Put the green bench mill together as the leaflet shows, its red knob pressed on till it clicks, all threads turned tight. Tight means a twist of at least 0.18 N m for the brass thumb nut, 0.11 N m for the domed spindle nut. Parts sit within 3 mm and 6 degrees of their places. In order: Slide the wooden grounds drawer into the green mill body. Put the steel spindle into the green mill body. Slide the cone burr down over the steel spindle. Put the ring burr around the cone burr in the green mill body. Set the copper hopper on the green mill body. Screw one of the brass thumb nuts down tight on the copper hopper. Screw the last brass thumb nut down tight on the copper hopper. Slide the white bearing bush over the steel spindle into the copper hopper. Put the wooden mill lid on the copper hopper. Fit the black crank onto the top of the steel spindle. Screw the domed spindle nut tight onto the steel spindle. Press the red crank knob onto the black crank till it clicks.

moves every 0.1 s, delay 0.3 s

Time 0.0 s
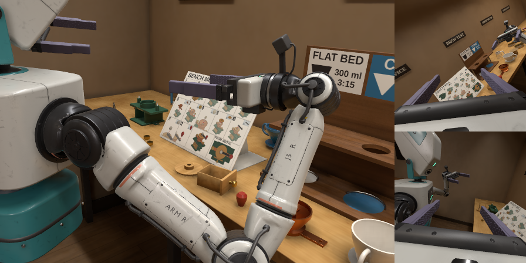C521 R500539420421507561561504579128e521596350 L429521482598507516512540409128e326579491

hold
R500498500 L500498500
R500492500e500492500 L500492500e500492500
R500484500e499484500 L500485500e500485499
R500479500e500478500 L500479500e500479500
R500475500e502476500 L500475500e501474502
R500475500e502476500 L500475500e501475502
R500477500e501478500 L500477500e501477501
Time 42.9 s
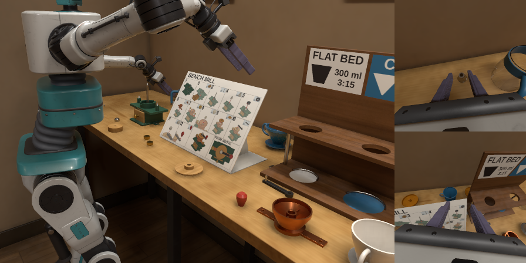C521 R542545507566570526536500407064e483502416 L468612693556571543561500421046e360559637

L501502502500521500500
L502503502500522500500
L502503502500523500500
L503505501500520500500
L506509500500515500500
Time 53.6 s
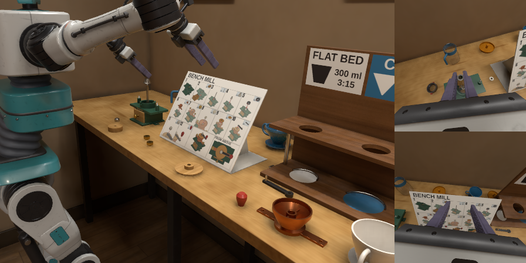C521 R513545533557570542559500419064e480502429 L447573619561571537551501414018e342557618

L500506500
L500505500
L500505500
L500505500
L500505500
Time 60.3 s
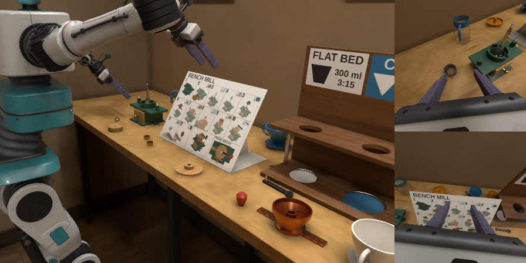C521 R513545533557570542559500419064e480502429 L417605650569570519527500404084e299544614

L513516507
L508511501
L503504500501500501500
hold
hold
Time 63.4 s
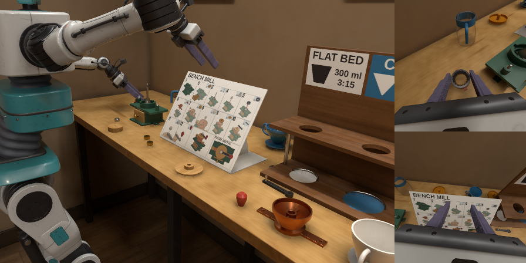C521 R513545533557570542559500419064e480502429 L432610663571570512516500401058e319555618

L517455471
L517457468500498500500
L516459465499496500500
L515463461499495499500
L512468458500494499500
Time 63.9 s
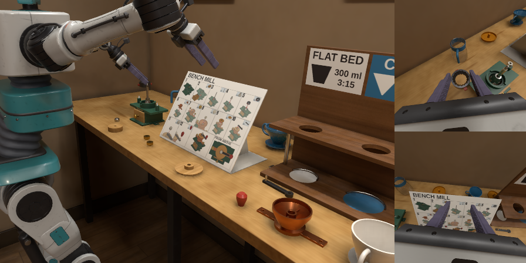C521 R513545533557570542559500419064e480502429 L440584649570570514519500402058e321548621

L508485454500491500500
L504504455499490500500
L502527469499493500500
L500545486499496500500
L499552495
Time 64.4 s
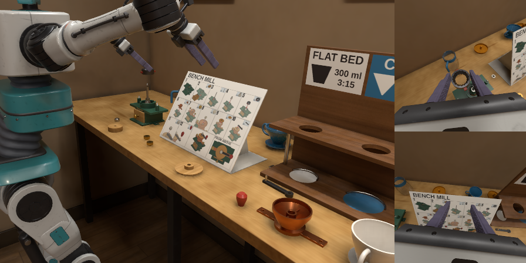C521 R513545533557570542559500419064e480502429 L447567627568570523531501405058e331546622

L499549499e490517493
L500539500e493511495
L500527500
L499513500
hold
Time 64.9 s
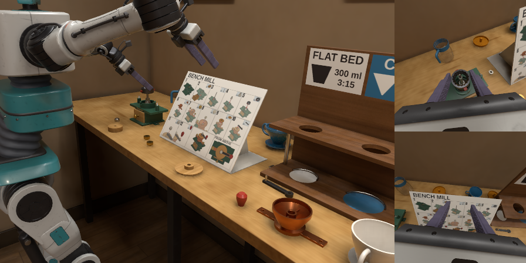C521 R513545533557570542559500419064e480502429 L447589618566570527538500408058e331556619

hold
L500499500
hold
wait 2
L500500500
L501502500500501500500
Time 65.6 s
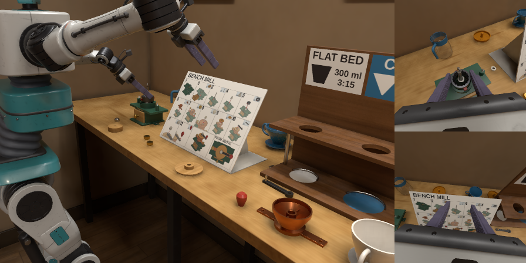C521 R513545533557570542559500419064e480502429 L447596618566570527538500408058e330558618

L501504500
L500505500
L500505500
L500505500
L500505500
L500505500
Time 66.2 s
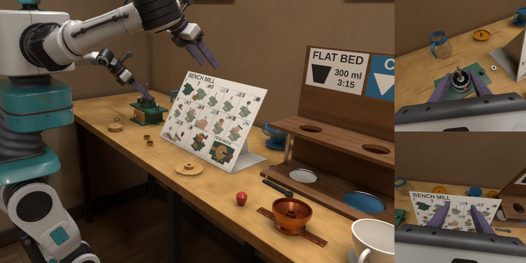C521 R513545533557570542559500419064e480502429 L447598618566570526537500407058e330558618

L500505499
L500504499
L499503499
hold
hold
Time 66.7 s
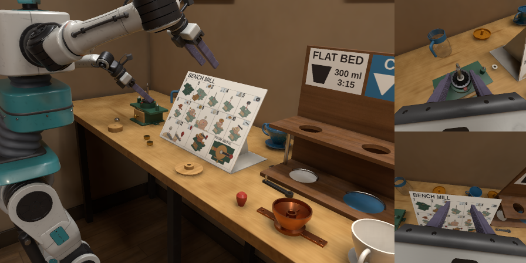C521 R513545533557570542559500419064e480502429 L448601618567570527537500407058e330560617

L499501500
L500501500499500500515
L500500500
hold
hold
hold
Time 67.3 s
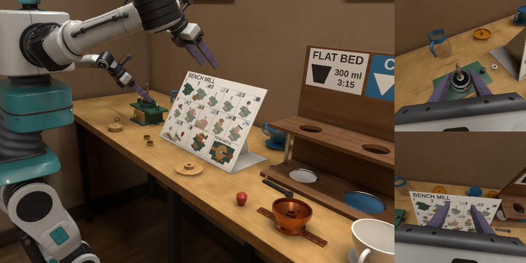C521 R513545533557570542559500419064e480502429 L448601618567569527537500407058e329560617

hold
R506506488500505500540 L493489498
R512513473500512500540 L487476496
R518519461500517500540 L484464499500496501500
R521522454500520500540 L483457504500492501500
R523524450500521500540e496512483 L484452512500488501500e504480508
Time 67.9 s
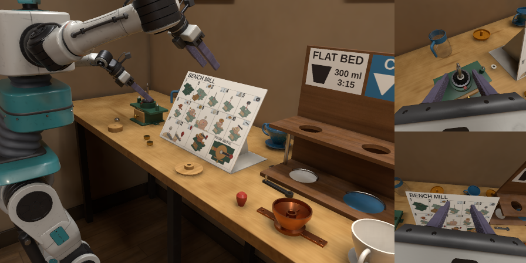C521 R515547529559571539555500416064e480503428 L445598618567569527537499407073e328559618

R522525449499522500526 L485451518500485501500
R522524449499522500500 L484458523500484501500
R522525449500522500500 L483469524500486501500
R522525449500522500500 L484480523500489500500
R521524449499522500500 L487490519500492500500
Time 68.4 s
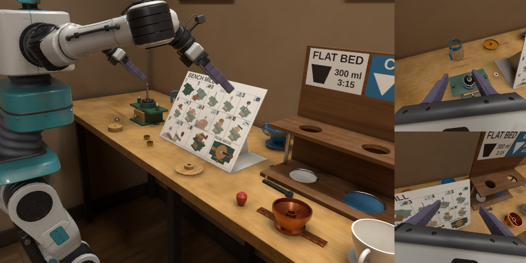C521 R527560503570571514519500402122e478510419 L436573624559570539555500417073e328549621

R520524450499522500500e497508493 L492496512500495500500
R520524450500522500500e497504495
R520524449500522500500
R519524449500522500500
R518524450499522500500
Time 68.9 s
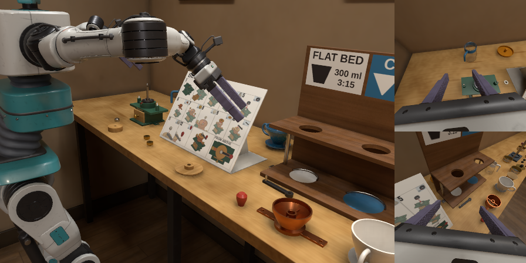C521 R538574475569571484477500403122e476517413 L430565633552571548568500427073e328545622

R518524451499522500500
R518524451500522500500
R518524451500522499500
R518524451500521499500
R517523453500520500500
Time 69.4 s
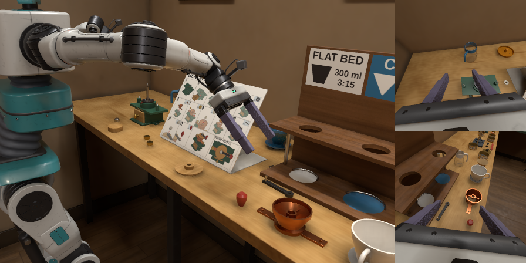C521 R549587446555571456438500421122e476521412 L430565633552570548568500427073e328545622

R514521460500517500500
R512519469500513500500
R509518479500507500500
R507516487
R504509494
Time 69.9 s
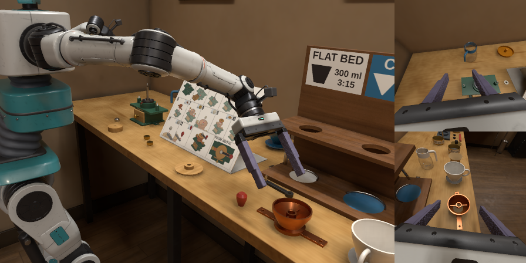C521 R558600421536571439414500450122e479524417 L430565633552570548568500427073e328545622

R501503499
hold
hold
R504508501
R507515502
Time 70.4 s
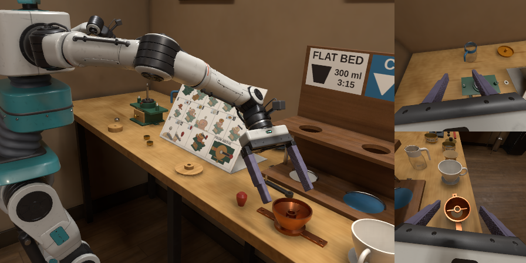C521 R560606416533571438412500453122e481526420 L430566633552570548568500427073e328545622

R507517499
R505516495
R504515493
R503513494
R502508498
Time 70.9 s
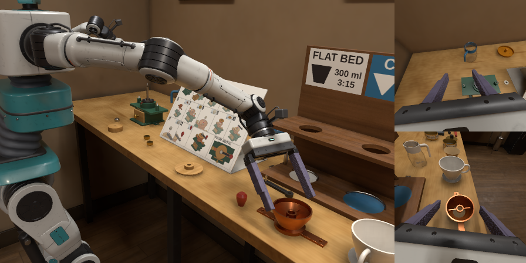C521 R563612416533571438412500453122e483529424 L430566633552570548568500427073e328545622

hold
L500500500
hold
R500500499500500500460
R500500499500500500460
R500500500500500500460
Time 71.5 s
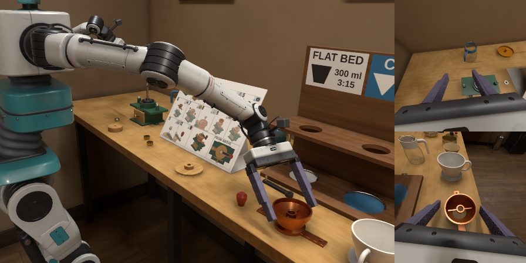C521 R564616414533571438412500453122e483531426 L430565633552570548568500427073e328545622

hold
R500500500500500500460
R500500500500500500460
R500500500500500500490
R500500500500500500490
R500500500500500500490
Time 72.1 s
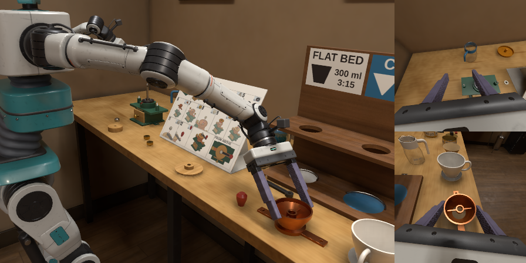C521 R564616414533571438412500453094e483531426 L430565633552570548568500427073e328545622

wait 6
R500485500 L498492512
R498471504500499500500 L496483524
R492464517500493500500 L494476534
R485465531499486500500 L493471541
R480468541500482500500 L493471542
R478470545500480500500 L494473539
R477471547500479500500 L495478531
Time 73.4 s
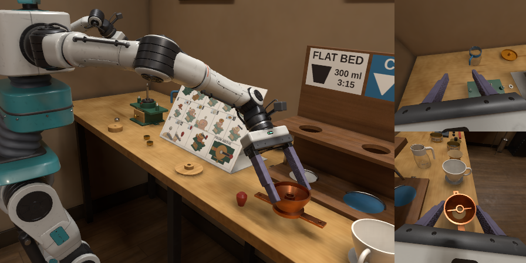C521 R561604419538571441416500446094e481527420 L428557645552571548568500427073e326542623

R477472548500478500500e490495488 L496485522
R476472549500478500500 L498492511
R476472549500478500500
R476472549499479501500 L500500500
R476471549499479501500
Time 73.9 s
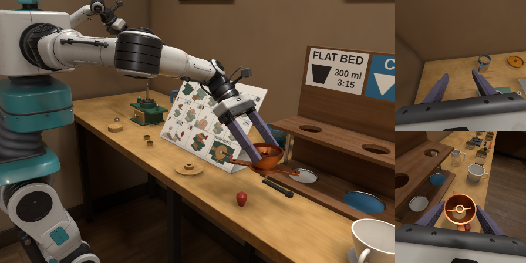C521 R549588444559571461444501417094e473524408 L425546662552571548568500426073e326537624

R475472550500478500500
R474472550500478500500
R474472550500478500500e504489507
R474471550500478500500e505486509
R474472550500478500500e506486512
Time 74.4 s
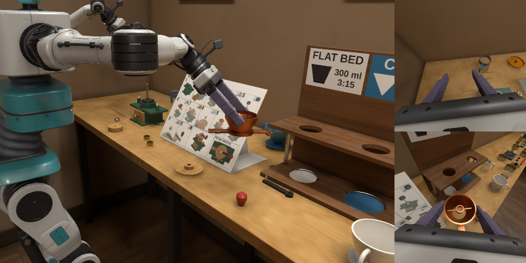C521 R535573471570571487482500402094e472522406 L426545662552571548568500427073e326537624

R473473550500478500500e507487514
R472475551501478500500e506484515
R471478552501478500500e507484517
R470482552500478500500e508485520
R469486553500477500500e508487522
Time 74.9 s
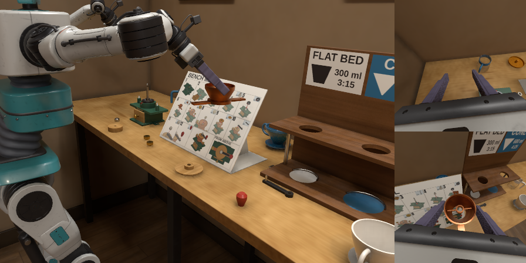C521 R521557499569571516523499403094e475515412 L426546662552571548568500427073e326537624

R469489554501477500500e507487523
R468493554501477500500e506486525
R468496554501478500500
R467500553500478500500
R467505553500478500500
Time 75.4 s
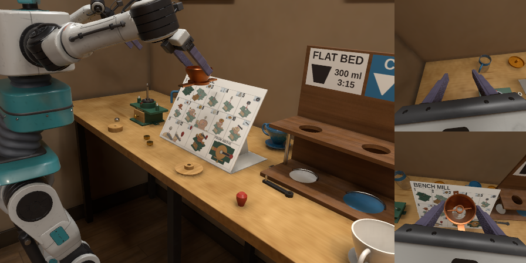C521 R504549528556571543562500421094e480507424 L425546662552571548568500427073e326537624

R467507552501478500500e506497534
R467508552501478500500e505498535
R467509551501479500500e504501537
R467509551501479500500e503504539
R467509551500478500500e501505541
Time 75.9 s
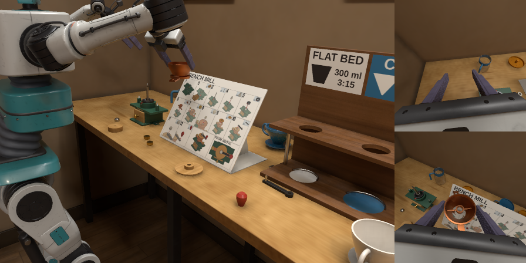C521 R485551558533571562589499454094e484502442 L426545662552571548568500427073e326537624

R467509551500478500500e499508543
R468509550501479500500e497512544
R468509550501479500500e494515546
R468509549501479500500e491519547
R468510549501479500500
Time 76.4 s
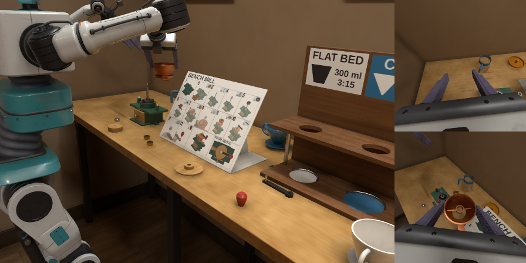C521 R467557586504572570600500494094e485504465 L425546662552571548568500427073e326537624

R469510548501480500500
R474513539501483500500
R481518529501488500500
R490523516500493500500
R496526507
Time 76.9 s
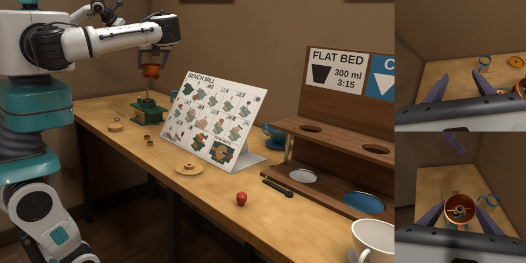C521 R448562613476571566594500534094e478515492 L425546662552571548568500427073e326537624

R500525502
R501522499
R501513499
hold
hold
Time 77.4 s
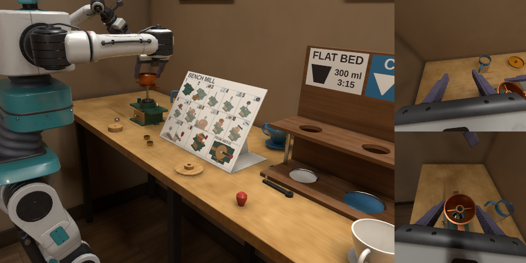C521 R444575620470571564591500542094e472526502 L426546662552571548568500427073e326537624

hold
hold
hold
R500499500501499500500
hold
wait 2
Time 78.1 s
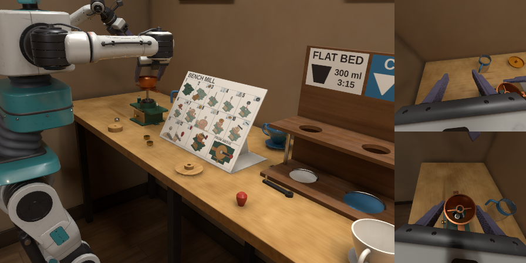C521 R444577620470571564591500542094e472527502 L425546662552571548568500427073e326537624

R499506499
R498513498
R499517499
R500517499
R500516500
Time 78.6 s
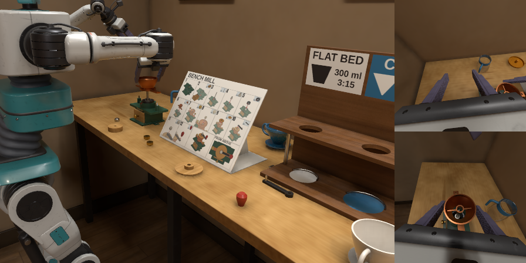C521 R444579619470571564590500543094e473528502 L425546662552571548568500427073e326537624

R500515500
R500509500
hold
R499499499
hold
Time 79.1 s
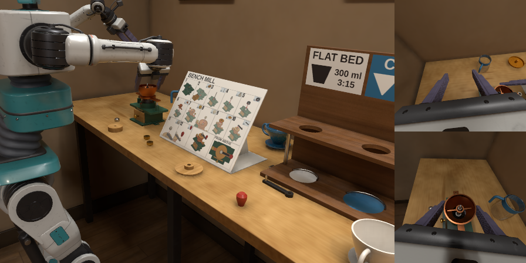C521 R444588619470571564590500543094e472533502 L425546662552571548568500427073e326537624

R500499500
hold
hold
hold
hold
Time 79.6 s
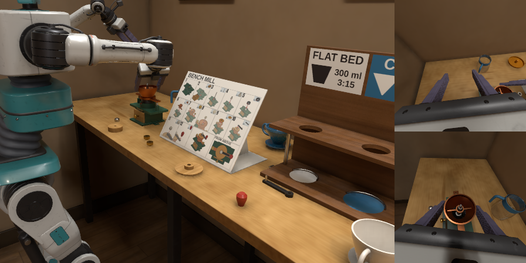C521 R444588619470571564590500543094e472534502 L425546662552571548568500427073e326537624

R500500499
R500502499
R500504499500501500500
R500505500
R500505500
R500505500
R500505500
R500505500
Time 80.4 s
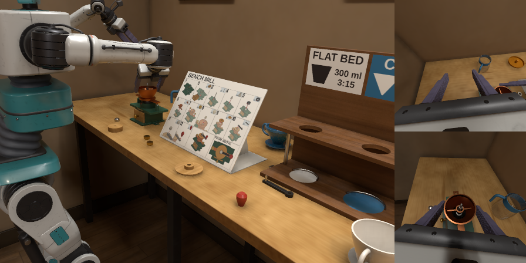C521 R444590619470571564591500542094e472534501 L425546662552571548568500427073e326537624

R500505500
R500504500
hold
hold
R500501500
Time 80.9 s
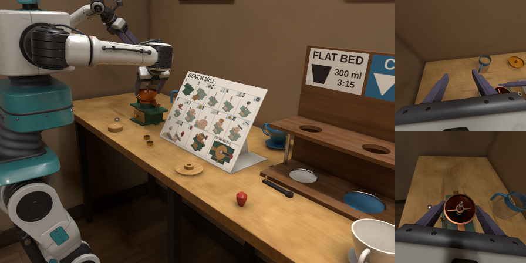C521 R444593619470571564591500542094e472536502 L425545662552571548568500427073e326537624

R499501500499500500520
hold
hold
R500500500
hold
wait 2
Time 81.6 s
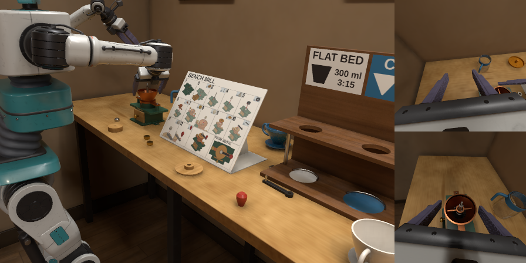C521 R444593619470571564591500542114e472536502 L425546662552571548568500427073e326537624

R503487492 L504499486498498502473
R508475483500501500500 L509497470497496504500
R514472469501506500500 L513495455496495505500
R515478457500512500500 L514494447494493505500
R516484449500517500500e522461452 L515494443493492506500e543479498
R516488445500520500500e517465450 L516495442493493506500e539465497
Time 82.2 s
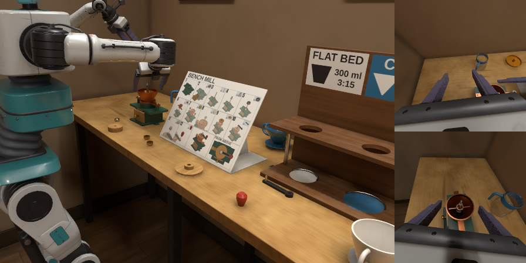C521 R446586614472571565592500540114e475532498 L428545653548574548571500429073e331536624

R517490442499521501500 L515497442493493506500e534458493
R520491443499522501500 L515502442492492506500e534459489
R525491445499523500500 L515509444491492506500e533462485
R530491447499523500500 L515516444491492505500e531465482
R536491450500523500500 L515523446491491504500e529469480
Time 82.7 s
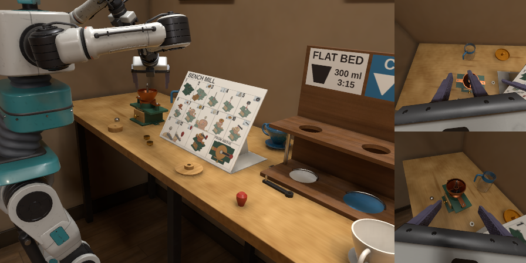C521 R455578585496571571600500506114e486516472 L436542621532584544580500440046e352522622

R542491453500523500500 L514529448491491504500e526472479
R548491457499524500500 L512536453491492504500e527485480
R552490461499524500500 L511540457491492504500e529505484
R554491466499523500500 L511544459491493503500e529519487
R556492468499522500500 L511546460491493503500e527523487
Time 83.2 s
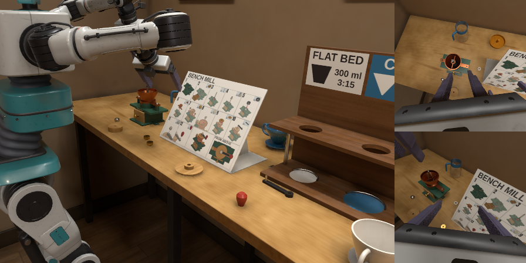C521 R474572557526570566593500463114e487514446 L444554591517592535589500455046e370503612

R554492470499521500500 L511546461491493503500
R550491472499519500500 L511546461491493502500
R539493478500515500500 L510546461491493502500
R527496485500511499500 L510546461491492502500
R514498492 L511545461492492502500
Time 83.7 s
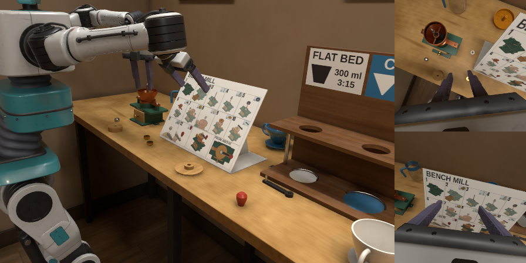C521 R503567538550571550570500428114e484515432 L450579569506598521595501468046e386511603

R504499498 L511545461492493501500
L510541464492494500500
R499500500500500500500 L508537470493495500500
L506531482496496500500
L503524493
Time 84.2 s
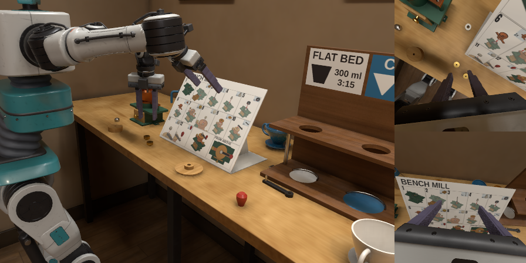C521 R513565533557571542560500420114e484515429 L456605547500600505598501482046e397528592

L500513499
hold
hold
L500499500499500500500
hold
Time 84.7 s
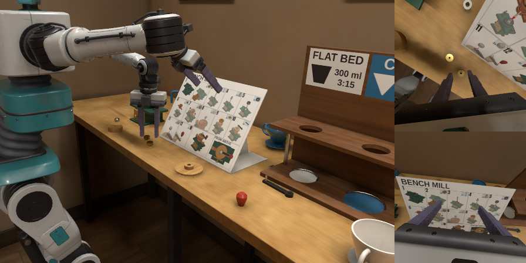C521 R513565533557571542560500420114e484515429 L458617540500600501599500487046e400537587

L500502500
L501509498
L502516496
L501518497
L500517499
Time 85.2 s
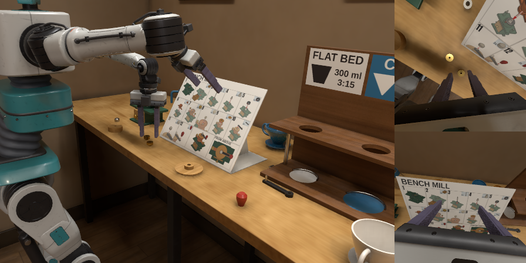C521 R513565533557571542560500420114e484515429 L458618540500600500599500487046e400538587

L500510500
hold
hold
hold
L500500500500500500460
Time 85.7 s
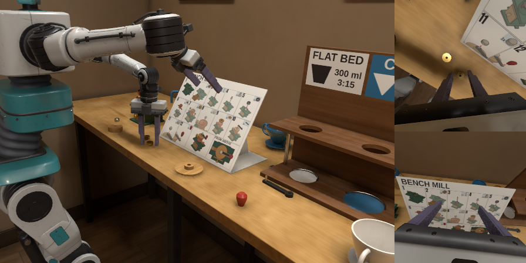C521 R513565533557571542560500420114e484515429 L458626539500600500599500487046e400542585

L500500500500500500460
L500500500500500500460
L500500500500500500460
L500500500500500500475
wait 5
L500485501
L497470503500499500500
L487465514500494500500
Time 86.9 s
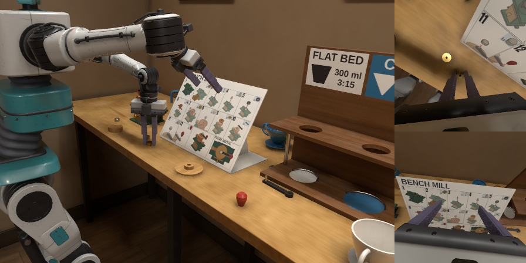C521 R513565533557571542560500420114e484515429 L458626539500600500599500487024e400542585

L477467527500489500500
L470470536500486501500
L466472539500484501500
L465473540500483501500
L465474541500483501500
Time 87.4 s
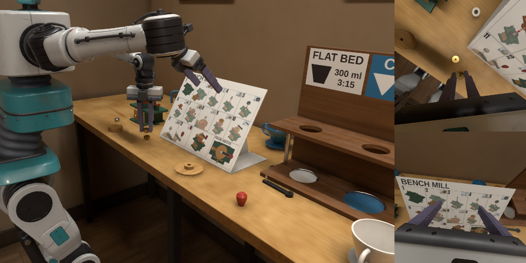C521 R513566533557571542560500420114e484515429 L453612546501600500600499495024e395534594

L468474544500483501500
L472475547500483501500
L478478550500482502500
L483480553500482501500
L490483556500482501500
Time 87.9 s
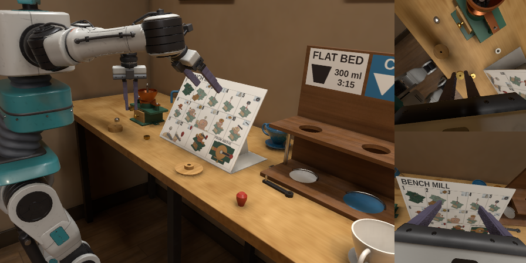C521 R513565533557571542560500420114e484515429 L435597568501600500596499527024e374526614

L496485558500482501500
L502488558500483500500e485493504
L506491558501483500500e494492501
L509492558501484500500
L510493556501485500500
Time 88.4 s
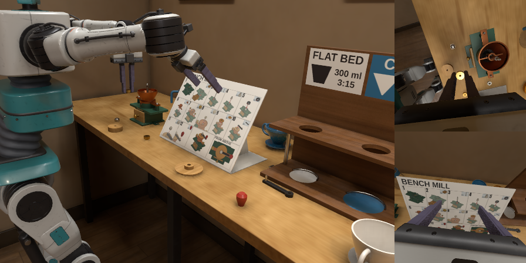C521 R513565533557571542560500420114e484515429 L427586598500600499582501558024e356522622

L508501547502487500500
L506511534502490500500
L504520519501495499500
L502526507501498499500
L500526502
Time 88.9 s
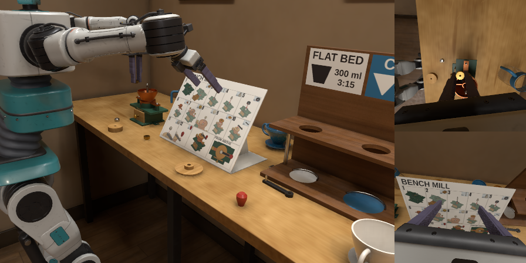C521 R513565533557571542560500420114e484515429 L431583628500600499561501579024e356520621

L500523500
L500513500
L500504499
hold
hold
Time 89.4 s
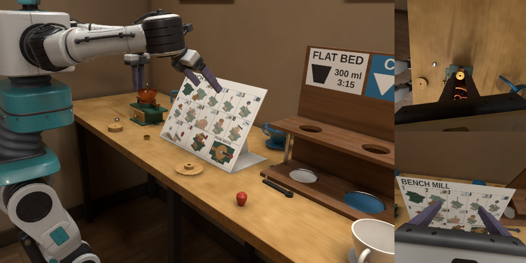C521 R513565533557571542560500420114e484515429 L432595633500600500557500582024e357526621

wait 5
L500501500
L501503500
L501505500
L501505500
L500506500
